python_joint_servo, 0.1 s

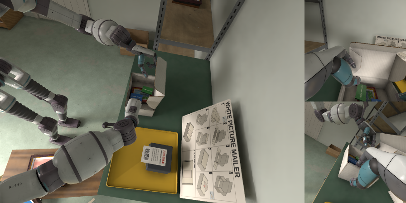R joints 91 46 -86 91 127 -40 -67, 718 -52 901, 6 36 -93, 11 93 36, 20, tips 21 30 153, 22 86 155, 8 54 92. L joints 50 38 -28 117 22 -62 76, 772 144 1003, 39 -54 -75, -90 -38 -20, 21, tips 21 -30 154, 22 -87 155, 9 -54 93. Torso joints 482. Base. Camera 776 -448 1692, 3 51 -86, 98 14 12
right.servo_j([1.588, 0.798, -1.494, 1.590, 2.211, -0.690, -1.167])
right.gripper.move(0.020)
right.move_thumb(0.021, 0.030, 0.153)
right.move_index(0.022, 0.086, 0.155)
right.move_middle(0.008, 0.054, 0.092)
left.servo_j([0.870, 0.662, -0.497, 2.034, 0.379, -1.075, 1.335])
left.gripper.move(0.021)
left.move_thumb(0.021, -0.030, 0.154)
left.move_index(0.022, -0.087, 0.155)
left.move_middle(0.009, -0.054, 0.093)
torso.move(0.482)
base.move(0.000, 0.000, 0.000)

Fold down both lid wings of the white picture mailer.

right.servo_j([1.574, 0.776, -1.501, 1.551, 2.219, -0.710, -1.177])
right.move_middle(0.008, 0.054, 0.099)
left.servo_j([0.879, 0.711, -0.529, 1.984, 0.461, -0.889, 1.195])
left.gripper.move(0.020)
left.move_index(0.022, -0.086, 0.155)
torso.move(0.481)
